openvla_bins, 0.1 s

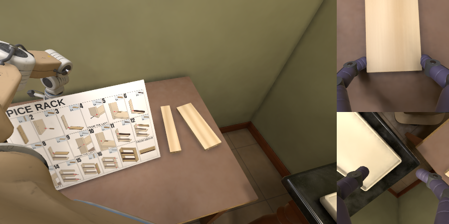R 381 131 225, 0 67 74, -86 -38 35, 70, tips 0 -44 146, 0 43 147. L -535 24 748, -49 63 61, -12 -74 66, 72, tips 0 46 146, 0 -43 146. Base. Camera 588, 0 -67 -74

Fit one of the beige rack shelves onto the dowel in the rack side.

128 128 128 128 128 128 142 128 128 128 128 128 128 126 125 124 128 128 128 116 128 128 128 128 128 128 128 128 128
